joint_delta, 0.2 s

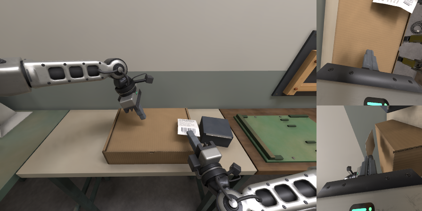R joints 60 48 -114 132 -51 -83 17, 413 -112 1001, 97 23 0, 0 0 -100, 0. L joints 98 29 -104 84 -69 65 -40, 504 63 1008, 0 -34 -94, -100 -1 0, 0. Torso joints 461. Base. Head 0 37. Camera 127 0 1348, 80 0 -61, 0 -100 0

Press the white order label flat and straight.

R502411521459533512475499 L496483504461506509480500 B500500500
